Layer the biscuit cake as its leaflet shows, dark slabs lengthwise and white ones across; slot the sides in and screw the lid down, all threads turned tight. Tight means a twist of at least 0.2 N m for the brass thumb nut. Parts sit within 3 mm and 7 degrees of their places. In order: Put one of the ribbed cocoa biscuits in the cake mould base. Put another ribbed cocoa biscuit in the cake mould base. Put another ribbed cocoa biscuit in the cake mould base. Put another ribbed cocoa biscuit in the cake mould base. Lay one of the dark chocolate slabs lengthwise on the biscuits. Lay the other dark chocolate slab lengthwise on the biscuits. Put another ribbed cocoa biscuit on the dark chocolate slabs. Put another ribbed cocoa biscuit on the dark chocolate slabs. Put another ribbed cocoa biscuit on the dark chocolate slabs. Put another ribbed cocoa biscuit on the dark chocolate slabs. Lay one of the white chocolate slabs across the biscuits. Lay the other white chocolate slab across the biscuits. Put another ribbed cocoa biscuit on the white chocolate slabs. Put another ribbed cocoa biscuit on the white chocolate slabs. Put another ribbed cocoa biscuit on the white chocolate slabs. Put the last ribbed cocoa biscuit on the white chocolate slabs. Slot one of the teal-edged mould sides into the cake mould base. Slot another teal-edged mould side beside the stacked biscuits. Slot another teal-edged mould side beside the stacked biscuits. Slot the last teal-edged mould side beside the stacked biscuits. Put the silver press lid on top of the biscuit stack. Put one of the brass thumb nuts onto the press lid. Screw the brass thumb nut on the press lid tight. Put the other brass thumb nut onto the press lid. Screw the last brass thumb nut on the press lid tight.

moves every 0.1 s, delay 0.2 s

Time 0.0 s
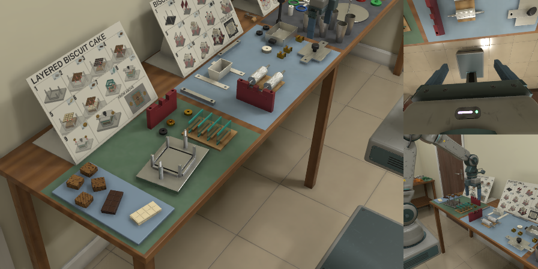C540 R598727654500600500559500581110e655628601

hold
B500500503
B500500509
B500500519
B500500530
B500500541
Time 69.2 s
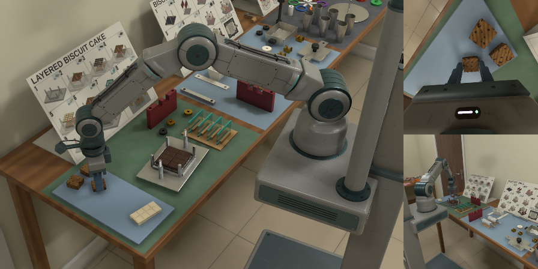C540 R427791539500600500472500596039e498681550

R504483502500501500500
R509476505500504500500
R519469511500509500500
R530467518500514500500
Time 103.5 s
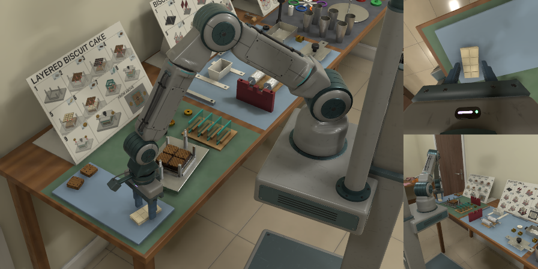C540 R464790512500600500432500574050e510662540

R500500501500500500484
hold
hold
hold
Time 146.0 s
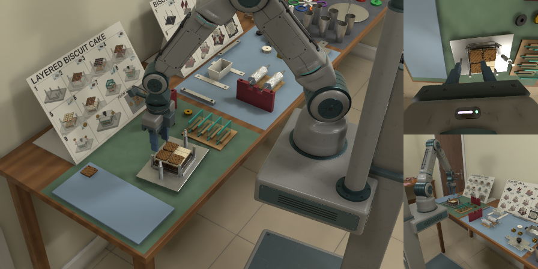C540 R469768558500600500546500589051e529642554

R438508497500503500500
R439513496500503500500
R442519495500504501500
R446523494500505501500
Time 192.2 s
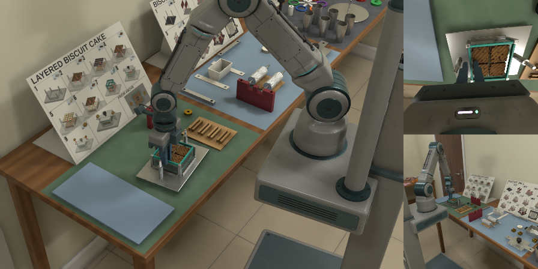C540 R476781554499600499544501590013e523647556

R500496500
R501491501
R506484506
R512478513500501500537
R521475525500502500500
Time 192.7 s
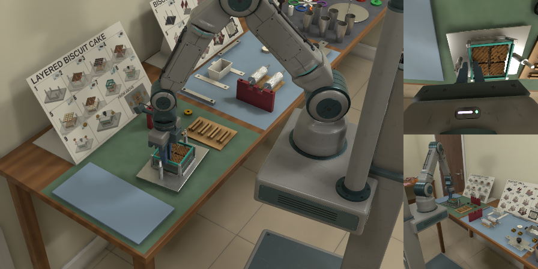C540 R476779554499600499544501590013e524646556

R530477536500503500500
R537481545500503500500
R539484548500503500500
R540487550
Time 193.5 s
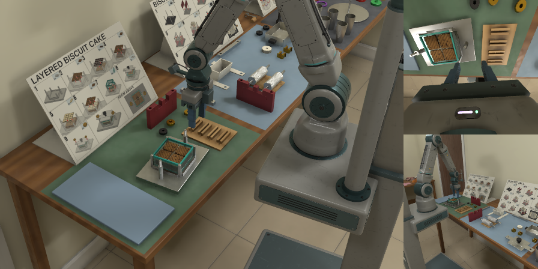C540 R501764584499600498550502587050e548633569

R539496552500502500500
R540497552
R540497552
R539498552501501499500
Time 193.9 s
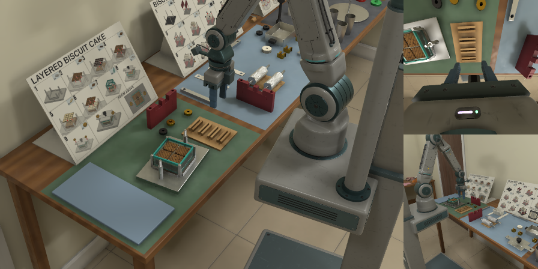C540 R517762605499600499552501586050e558631575

R539499553
R539499552
R539500552500501500500
R539501553
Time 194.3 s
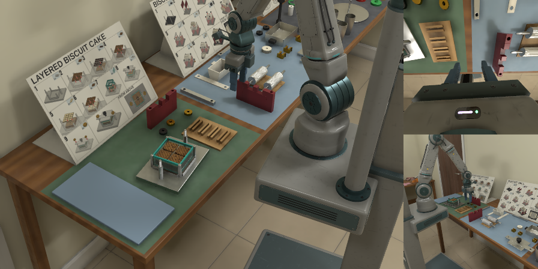C540 R534761626499600499553501585050e564631583

R539502553
R539502553501501500500
R539502552
R539502552
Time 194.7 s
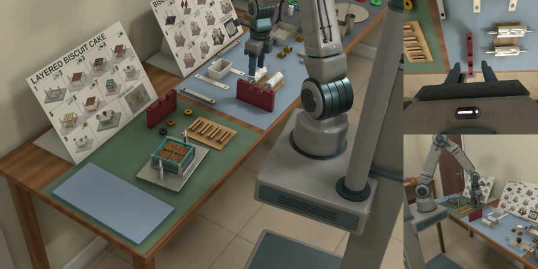C540 R551761648499600499553501585050e568635595

R539503552501501499500
R539504552
R539504552
R539505552500501500500
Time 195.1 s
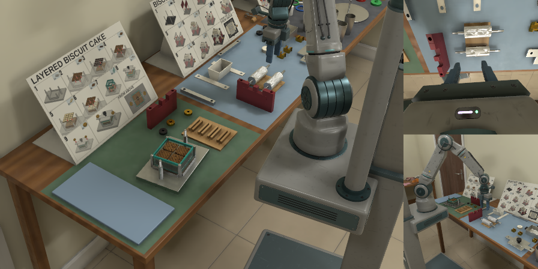C540 R567762669499600499554501584050e574641607

R538506552
R538507552501501500500
R539507552
R539508552501501500500
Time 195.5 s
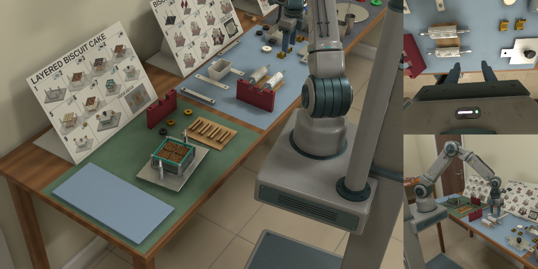C540 R584764690500600499555501583050e581652621

R538510552501502500500
R537512550
R536515547
R530519540501501500500
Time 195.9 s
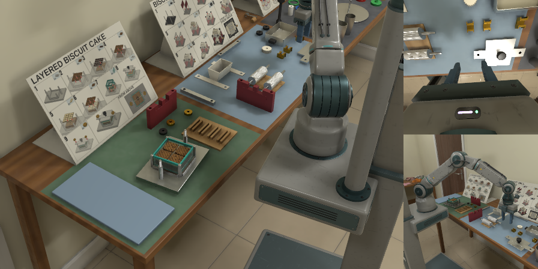C540 R600768712500600499557501582050e590669634

R523522531501502500500
R513520518
R506517508
R501510503
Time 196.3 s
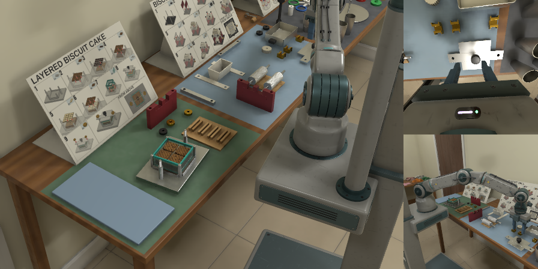C540 R613775728500600499558501581050e598695644

R500506501
hold
R500502500
hold
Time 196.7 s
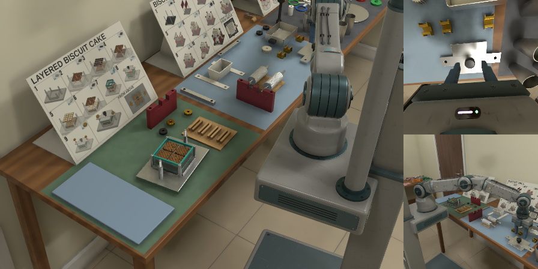C540 R614780730500600500559500581050e599702646

hold
hold
R501506496
R503513494
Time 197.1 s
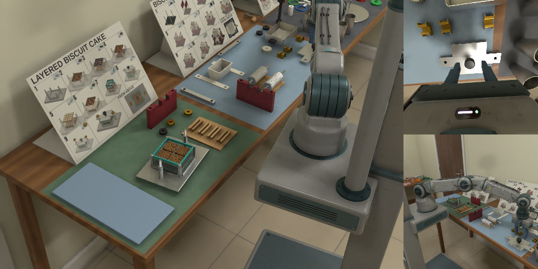C540 R615781730500600500559500581050e599703646

R503517495
R501517498
R500514500
R500509500
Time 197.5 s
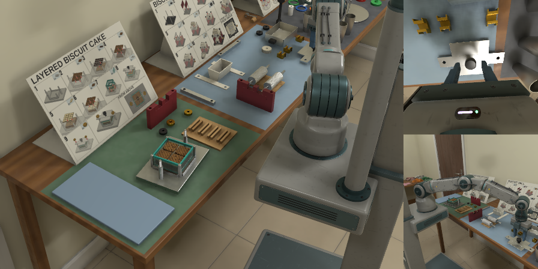C540 R615785729500600500559500581050e599702646

R500504500
hold
R500500500500500500460
R500500500500500500460
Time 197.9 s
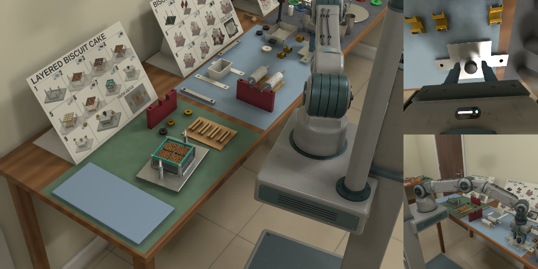C540 R615789729500600500559500581050e600704646

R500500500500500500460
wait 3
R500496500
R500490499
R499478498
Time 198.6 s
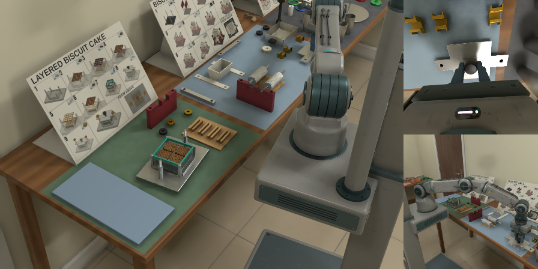C540 R615789729500600500559500581029e600705646

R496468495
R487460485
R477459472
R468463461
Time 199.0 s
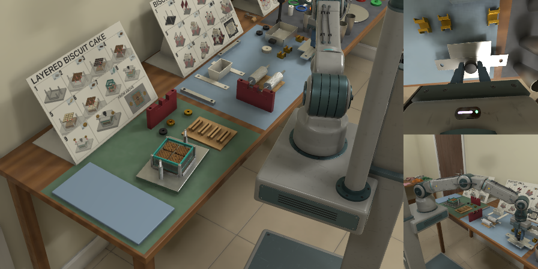C540 R615782728500600500559500581031e599698645

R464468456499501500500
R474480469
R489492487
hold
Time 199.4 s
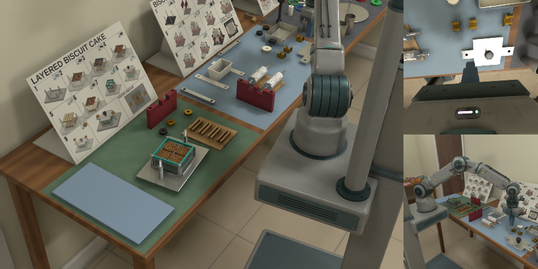C540 R603767714500600501559500581000e591671635

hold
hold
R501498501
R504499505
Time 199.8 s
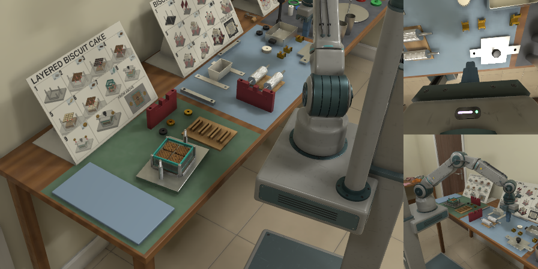C540 R600765711500600500559500580000e590667633

R510504511
R516512518500500500540
R522521524500499500540
R525526528501499500540
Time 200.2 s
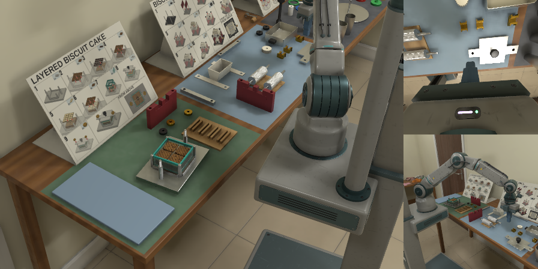C540 R602765713500600500559500580000e591669634

R525525527501500500517
R521521524
R514516516
R506513508
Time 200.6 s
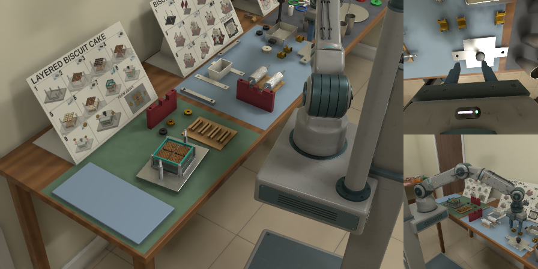C540 R612774723500600500559500581050e597686642

R502508503
R500505501
R500503500
hold
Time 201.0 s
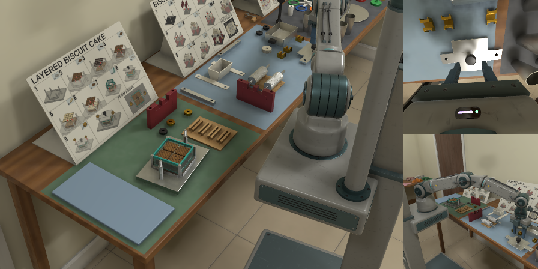C540 R615780728500600500559500581050e599697645

hold
R500500500
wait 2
R500507500
R499514500
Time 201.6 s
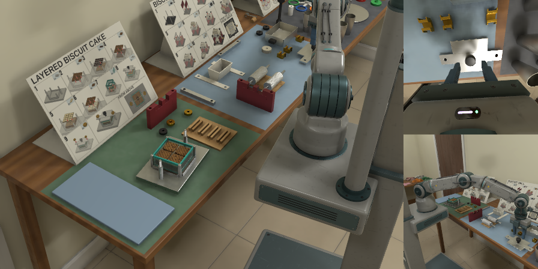C540 R615781728500600500559500581050e599697645

R499518500
R499516500
R500512500
R500508500
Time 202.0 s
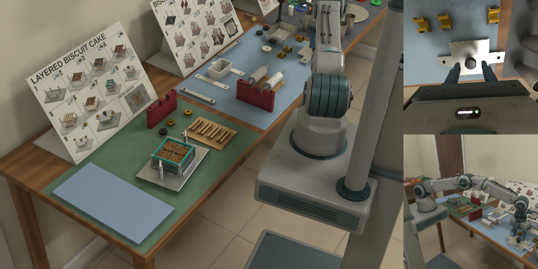C540 R615785728500600500559500581050e599700645

R500504500
hold
R500500500
R500500500500500500460
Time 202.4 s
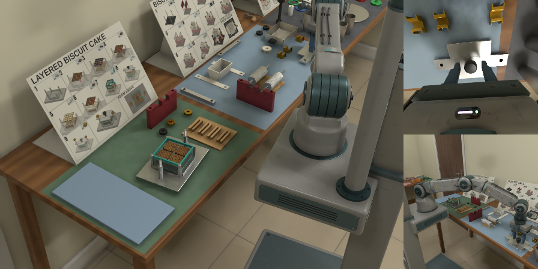C540 R615789728500600500559500581050e600702646

R500500500500500500460
R500500500500500499460
R500499500500500499471
R500499500500500500500
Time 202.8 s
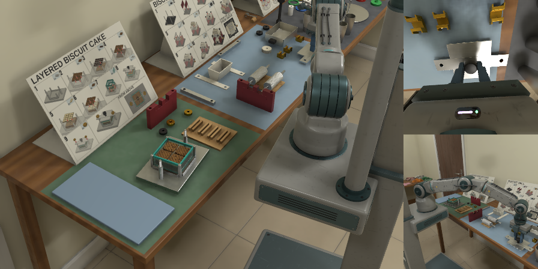C540 R615790728500600500559500581029e600703646

hold
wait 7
R500495500
R500489500
R499477499
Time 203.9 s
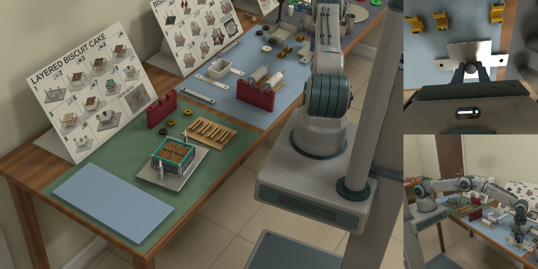C540 R615790728500600500559500581029e599703646

R497467497
R488459487500498500500
R478458474
R468460462500497500500
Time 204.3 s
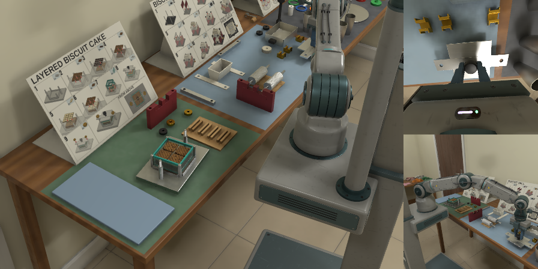C540 R615782728500600500559500581029e599697645

R464467455500497500500
R461474451499496500500
R461479449499496500500
R460483448499497500500
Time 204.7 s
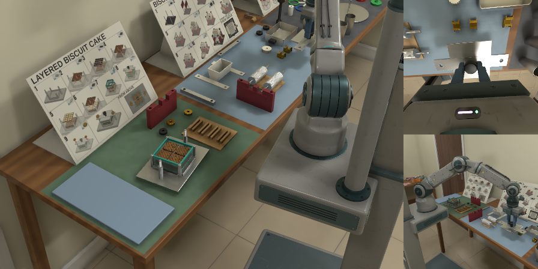C540 R603766714500600501556499583029e592670635

R460487447499497500500
R459490447
R459491447499498500500
R460492446500498500500
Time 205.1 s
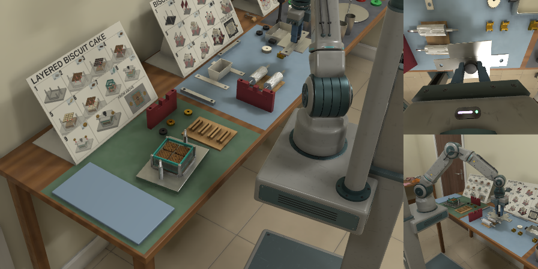C540 R587760693500600501552499586029e583651620

R460494446500497500500
R460496446
R459497447499498500500
R459498446
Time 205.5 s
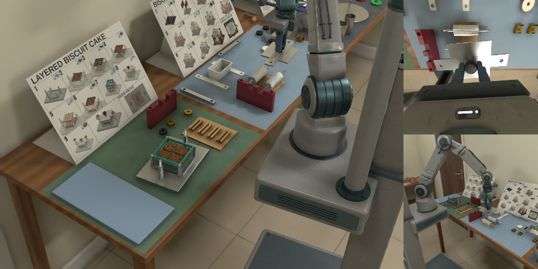C540 R570757671500600501549499587029e576640605

R460499446499498500500
R460499447
R460500447
R459500447500499500500
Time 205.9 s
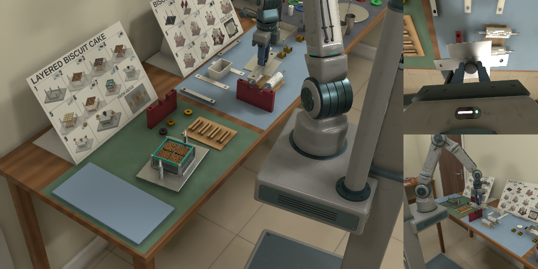C540 R553756649500600500547499588029e571633592

R459501447
R459501447499499500500
R459502447
R458502448500499501500
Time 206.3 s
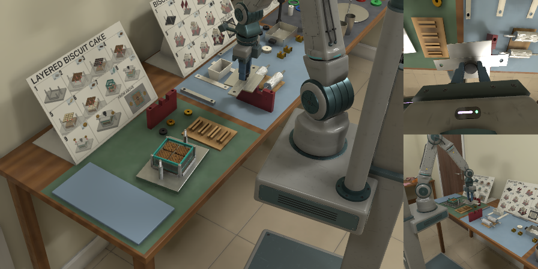C540 R535757627501600501546499589029e567630581

R458503448500499501500
R458503448
R457503448
R457503449
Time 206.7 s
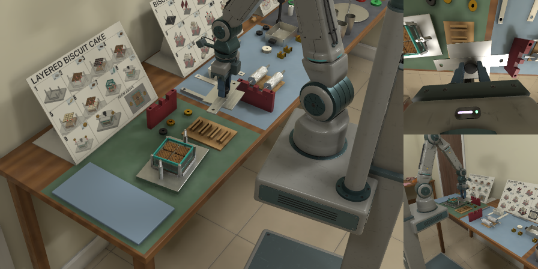C540 R518758606500600501545499589029e561629574

R457504449
R457505451
R458506453
R463507458
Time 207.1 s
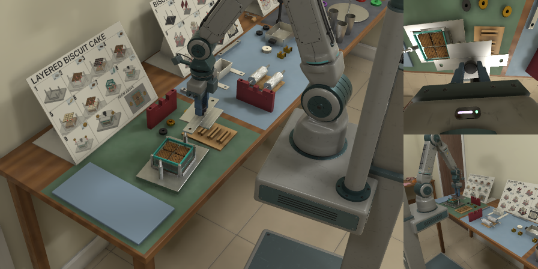C540 R500760585500600501545499589029e551631568

R469509465
R479510478
R488510488
R496507496
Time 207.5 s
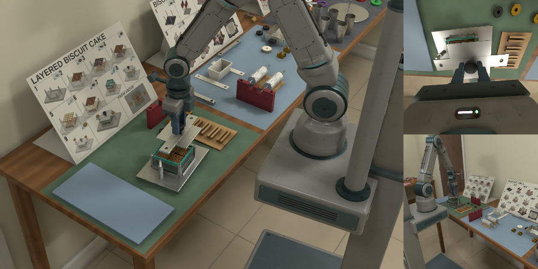C540 R484763567500600501545499589029e540636563

R499504499
R500502501
hold
hold
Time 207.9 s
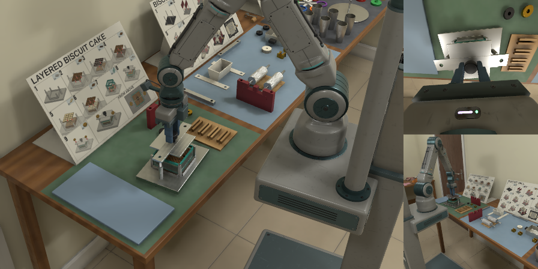C540 R481767564500600500545500590029e535639562

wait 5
R500500500
hold
R501500500
hold
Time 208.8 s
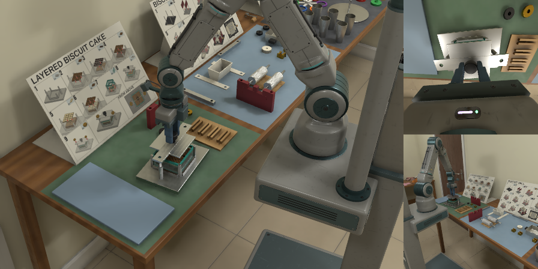C540 R481767564500600500545500590029e535639562

hold
hold
R500501501
R500503501
R500504501
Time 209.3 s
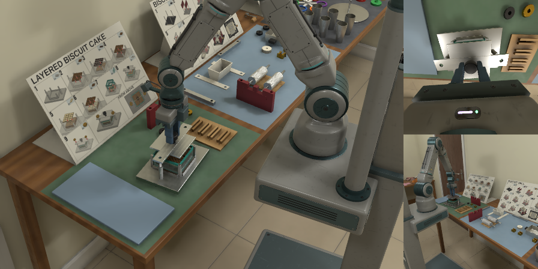C540 R481768564500600500545500590029e535639562

R501505500
R501507500
R501509500
R500510500
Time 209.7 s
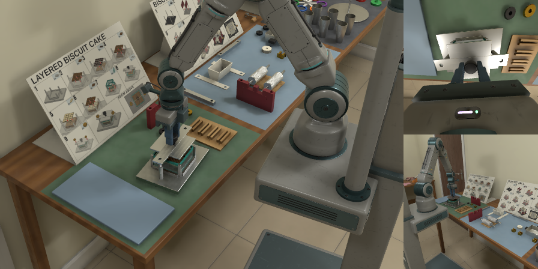C540 R481770564500600500545500590029e533640563

R500509500
R500507500
R500505500
hold
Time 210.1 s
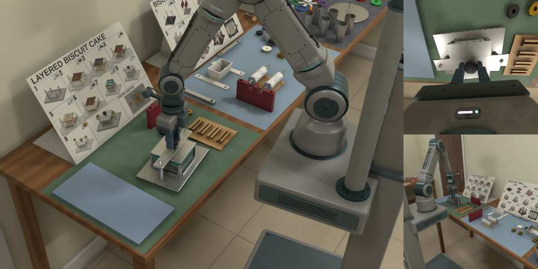C540 R481774564500600500545500589029e530642563

hold
R501502499500500500513
hold
R500501500
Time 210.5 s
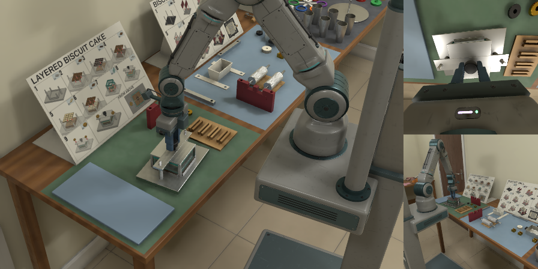C540 R481775564500600500545500589029e529642563

hold
hold
R500497500
R500492500
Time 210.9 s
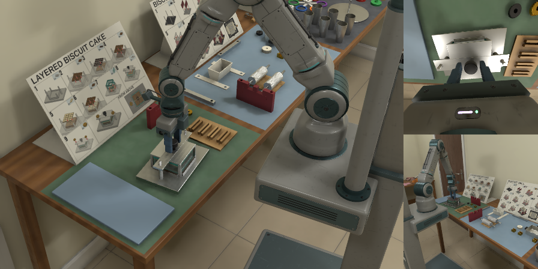C540 R481776564500600501545500589042e529643563

R501483501
R501476506
R504477524
R506484543500501500500
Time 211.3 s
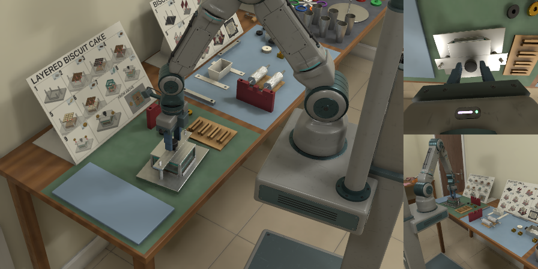C540 R481772565500600501545500590042e532641563

R507492556
R506498559
R506504560
R506509561
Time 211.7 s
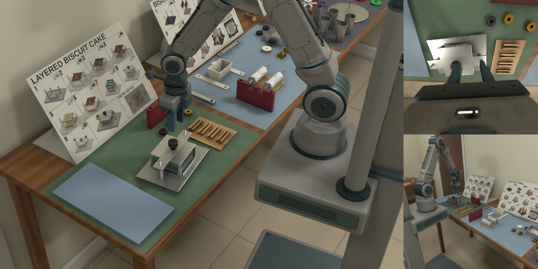C540 R483765579499600500545500589042e538638569

R506514560500499500500
R507519557
R507525553500499500500
R507528549
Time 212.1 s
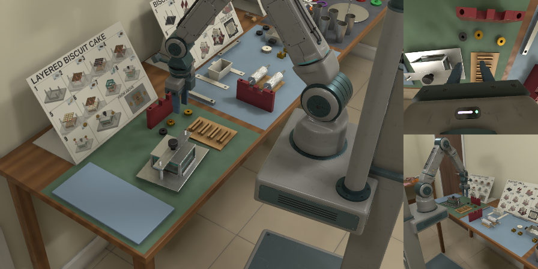C540 R486768604500600500545500589042e538642582

R508528540501499500500
R507525530
R505519518
R503514509500500500500
